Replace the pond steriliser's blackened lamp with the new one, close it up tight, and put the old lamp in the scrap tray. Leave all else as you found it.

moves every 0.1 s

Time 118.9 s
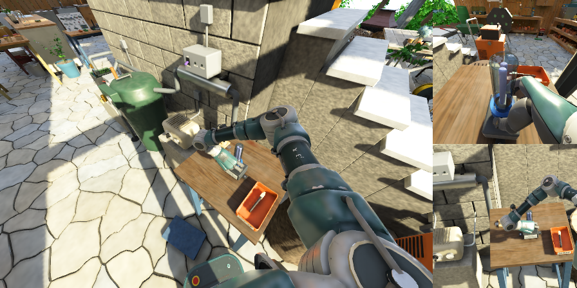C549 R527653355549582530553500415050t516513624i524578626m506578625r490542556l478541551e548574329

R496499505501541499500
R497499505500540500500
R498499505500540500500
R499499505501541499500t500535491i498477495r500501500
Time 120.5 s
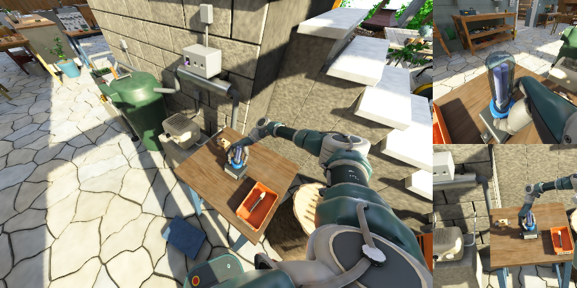C549 R528654355488582444403501523050t515512624i525576626m506578625r490543556l478542551e591582309

R504496498501542501500
R504496498500542500500
R504497497500541500500
R504497497501537500500
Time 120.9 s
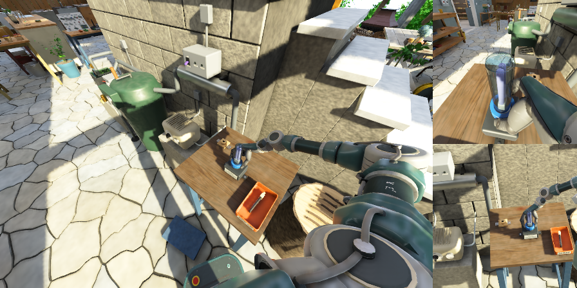C549 R528655355458582462434501575050t514513624i525576626m506578625r490543556l478542551e607575295

R503497497501530500500
R502497497501520501500
R501496498501509501500
hold
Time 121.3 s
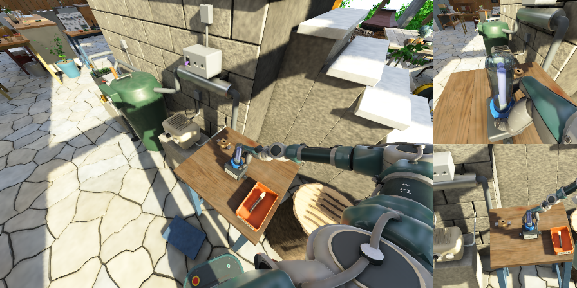C549 R528655355446582480466500594050t514513624i525577626m506578625r490543556l478542551e611570291

hold
Rt503529494i497483496m500485495
R500496499501501500500t501511499i499493499m500494499
Rt500499500i501500500m500501500
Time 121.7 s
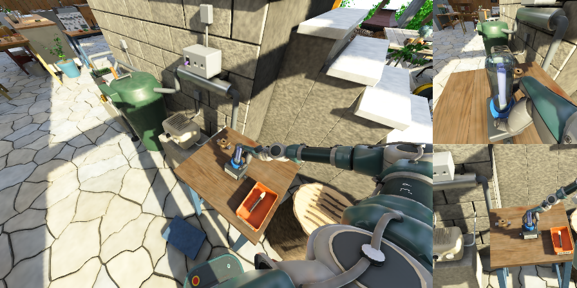C549 R528655355446582481467501594051t514512624i524577626m506579625r490543556l478542551e611570291

Rt500499500i501501500
Rt500499500i500501500m500501500
Rt500498500i500502500m500502500
Rt500496500i500505500m500505500r500500501l500500501
